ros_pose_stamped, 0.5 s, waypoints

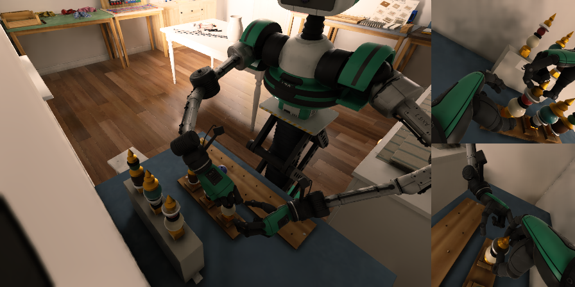R 497 108 135, -26 4 -96, 2 100 4, 20, tips 17 22 106, 17 71 108, 6 44 74, -10 40 66, -22 39 60. L 481 160 89, 31 -89 -34, -94 -33 1, 63, tips 15 -8 125, 24 -86 126, 6 -85 126, -10 -40 66, -21 -39 59. Base. Camera 797 381 702, -50 -56 -66, -75 66 1
right_pose: {position: {x: 0.4968, y: 0.1078, z: 0.1355}, orientation: {x: -0.005, y: -0.991, z: -0.020, w: 0.133}}
right_gripper: {position: 0.0204}
right_thumb: {thumb_x: 0.0168, thumb_y: 0.0222, thumb_z: 0.1065}
right_index: {index_x: 0.0172, index_y: 0.0714, index_z: 0.1078}
right_middle: {middle_x: 0.0064, middle_y: 0.0437, middle_z: 0.0739}
right_ring: {ring_x: -0.0099, ring_y: 0.0400, ring_z: 0.0658}
right_little: {little_x: -0.0216, little_y: 0.0392, little_z: 0.0597}
left_pose: {position: {x: 0.4812, y: 0.1603, z: 0.0888}, orientation: {x: 0.668, y: -0.472, z: 0.467, w: 0.336}}
left_gripper: {position: 0.0629}
left_thumb: {thumb_x: 0.0149, thumb_y: -0.0078, thumb_z: 0.1247}
left_index: {index_x: 0.0238, index_y: -0.0861, index_z: 0.1258}
left_middle: {middle_x: 0.0061, middle_y: -0.0854, middle_z: 0.1256}
left_ring: {ring_x: -0.0097, ring_y: -0.0401, ring_z: 0.0664}
left_little: {little_x: -0.0209, little_y: -0.0390, little_z: 0.0595}
base: {forward: 0.0000, left: 0.0000, turn_left: 0.000}

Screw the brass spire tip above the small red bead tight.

right_pose: {position: {x: 0.4962, y: 0.1110, z: 0.1339}, orientation: {x: -0.006, y: -0.991, z: -0.019, w: 0.133}}
right_gripper: {position: 0.0129}
right_thumb: {thumb_x: 0.0168, thumb_y: 0.0272, thumb_z: 0.1064}
right_index: {index_x: 0.0172, index_y: 0.0664, index_z: 0.1078}
right_middle: {middle_x: 0.0064, middle_y: 0.0437, middle_z: 0.0740}
right_ring: {ring_x: -0.0099, ring_y: 0.0401, ring_z: 0.0658}
right_little: {little_x: -0.0215, little_y: 0.0392, little_z: 0.0597}
left_pose: {position: {x: 0.4893, y: 0.1357, z: 0.0810}, orientation: {x: 0.668, y: -0.472, z: 0.467, w: 0.336}}
left_gripper: {position: 0.0630}
left_thumb: {thumb_x: 0.0150, thumb_y: -0.0075, thumb_z: 0.1247}
left_index: {index_x: 0.0238, index_y: -0.0859, index_z: 0.1258}
left_middle: {middle_x: 0.0062, middle_y: -0.0846, middle_z: 0.1255}
left_ring: {ring_x: -0.0098, ring_y: -0.0400, ring_z: 0.0664}
left_little: {little_x: -0.0205, little_y: -0.0387, little_z: 0.0588}
base: {forward: 0.0002, left: 0.0001, turn_left: 0.000}
